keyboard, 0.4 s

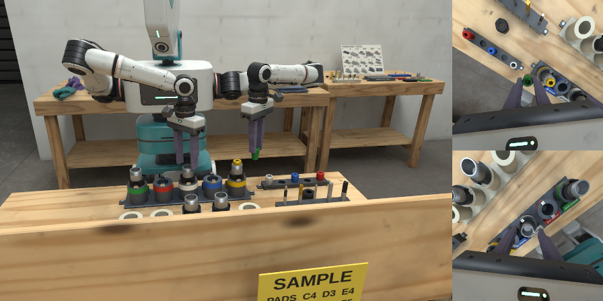R -126 472 1006, 0 100 0, -77 0 64, 58. L 107 442 1071, 0 100 0, -63 0 -78, 28. Base. Camera 611, 0 39 92, 100 -1 0

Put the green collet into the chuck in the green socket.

R> a62 r34 s25 L> a61 r25 s15 x28
